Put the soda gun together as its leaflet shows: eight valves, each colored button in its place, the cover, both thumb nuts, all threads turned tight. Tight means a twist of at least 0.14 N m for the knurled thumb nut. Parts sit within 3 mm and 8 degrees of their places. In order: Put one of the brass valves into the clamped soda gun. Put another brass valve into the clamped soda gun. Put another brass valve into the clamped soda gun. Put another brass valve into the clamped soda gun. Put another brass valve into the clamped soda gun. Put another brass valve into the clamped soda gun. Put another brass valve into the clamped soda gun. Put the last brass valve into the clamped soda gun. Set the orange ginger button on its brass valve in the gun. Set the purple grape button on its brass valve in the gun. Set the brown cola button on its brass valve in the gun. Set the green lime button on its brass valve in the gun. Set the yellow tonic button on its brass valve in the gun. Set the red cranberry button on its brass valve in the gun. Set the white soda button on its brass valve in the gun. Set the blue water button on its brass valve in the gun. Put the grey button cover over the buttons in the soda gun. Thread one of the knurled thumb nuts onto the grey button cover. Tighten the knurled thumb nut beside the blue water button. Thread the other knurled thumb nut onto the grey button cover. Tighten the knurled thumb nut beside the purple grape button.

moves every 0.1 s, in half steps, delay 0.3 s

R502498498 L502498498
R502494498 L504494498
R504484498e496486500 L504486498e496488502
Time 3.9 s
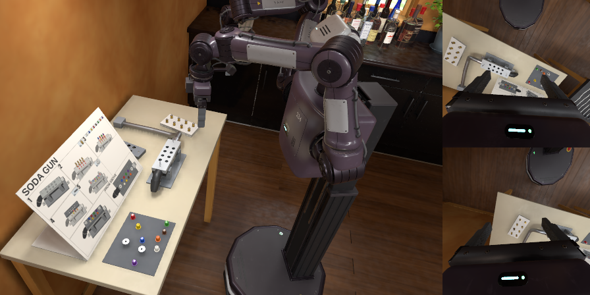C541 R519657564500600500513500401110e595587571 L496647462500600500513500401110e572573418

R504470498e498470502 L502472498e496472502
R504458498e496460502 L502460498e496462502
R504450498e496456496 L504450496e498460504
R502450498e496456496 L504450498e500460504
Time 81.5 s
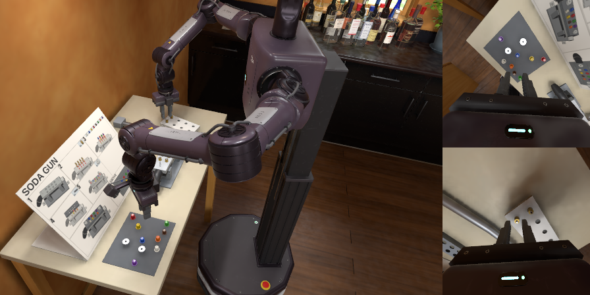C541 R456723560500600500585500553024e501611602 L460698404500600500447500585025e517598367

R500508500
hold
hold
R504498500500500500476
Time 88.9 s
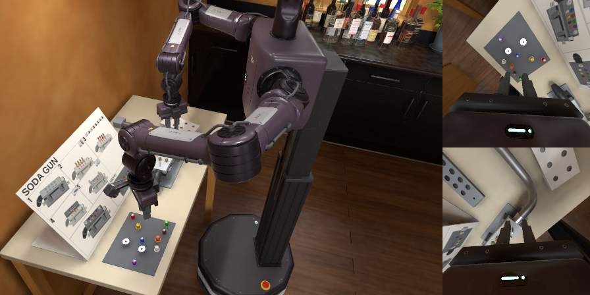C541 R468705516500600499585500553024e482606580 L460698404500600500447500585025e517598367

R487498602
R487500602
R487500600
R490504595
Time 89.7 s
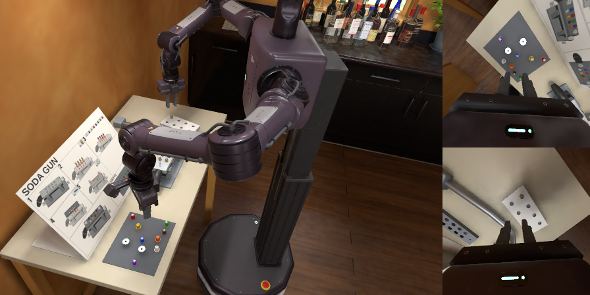C541 R462706560500600499585500553024e508605607 L461698404500600500447500585025e517598367

R499564516
R501550506
R502530502
R504512498
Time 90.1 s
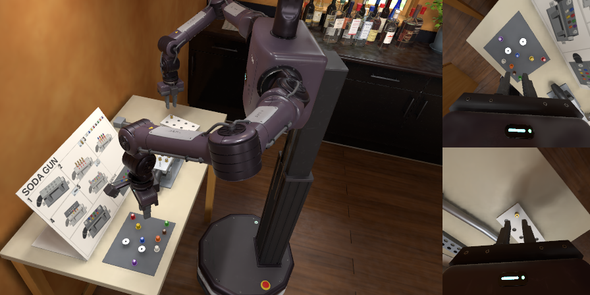C541 R461717569501600499585500553024e511609609 L460698404500600500447500585025e517598367

hold
hold
hold
hold
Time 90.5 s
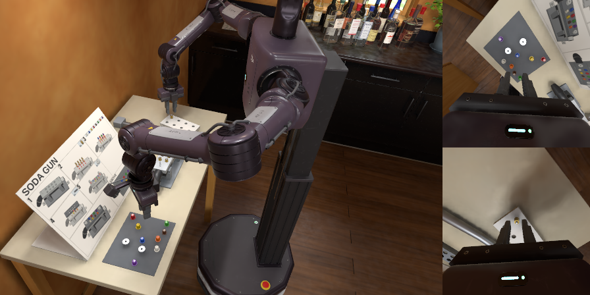C541 R461723570500600499585500553024e509611608 L460698404500600500447500585025e517598367

hold
R502500500
R502500498
R502498498
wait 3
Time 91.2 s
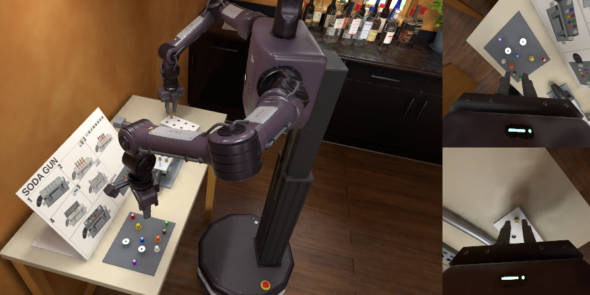C541 R461723569500600499585500553024e509611608 L460698404500600500447500585025e517598367

R504514500
R504526502
R504526502
R502518500
hold
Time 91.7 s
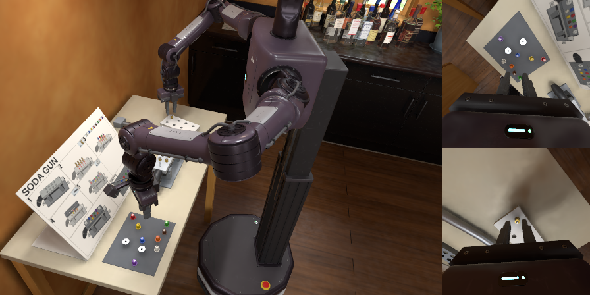C541 R461725569500600499585500553024e508613607 L461698404500600500447500585025e517598367

R502500500
R502498500500500502476
hold
hold
